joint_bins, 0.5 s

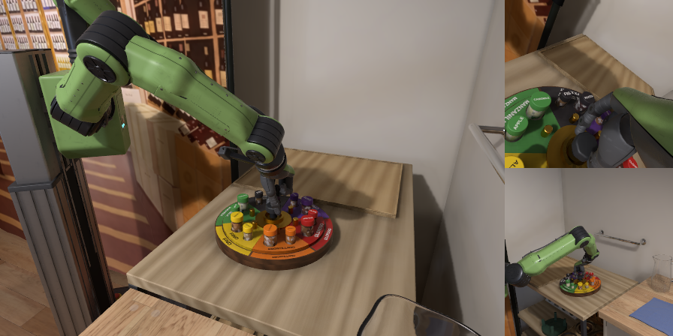R joints -39 129 88 42 86, 508 -370 74, 0 0 -100, 56 83 0, 6, tips -1 32 124, 32 62 125, 6 45 70, -10 42 62. Torso joints 621. Base. Camera 341 -1008 444, 17 91 -38, 98 -19 -2

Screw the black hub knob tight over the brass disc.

128 128 128 128 128 0 134 127 126 122 130 128 128 128 128 128 128 128 128 128 128 128
